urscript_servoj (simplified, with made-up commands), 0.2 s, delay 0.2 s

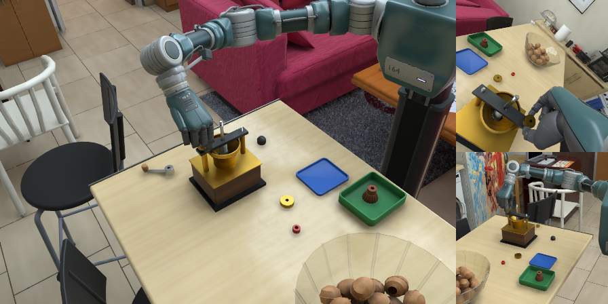R joints 85 42 -69 64 112 -86 -61, 623 -190 170, -1 0 -100, 10 100 0, 9, tips 15 29 124, 15 63 125, 7 43 73, -10 40 65, -21 40 58. Torso joints 683. Camera 1013 424 796, -45 -59 -67, -76 65 -7
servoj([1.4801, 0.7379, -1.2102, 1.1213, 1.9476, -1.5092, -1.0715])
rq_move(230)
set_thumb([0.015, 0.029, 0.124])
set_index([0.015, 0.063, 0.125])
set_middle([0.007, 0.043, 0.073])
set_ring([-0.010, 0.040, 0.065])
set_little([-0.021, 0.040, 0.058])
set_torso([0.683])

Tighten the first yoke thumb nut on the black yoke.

servoj([1.5309, 0.9279, -1.3387, 1.5255, 1.6130, -1.1364, -0.1274])
rq_move(255)
set_thumb([0.017, 0.045, 0.120])
set_index([0.018, 0.047, 0.120])
set_middle([0.007, 0.043, 0.069])
set_ring([-0.010, 0.040, 0.061])
set_little([-0.020, 0.040, 0.055])
set_torso([0.678])
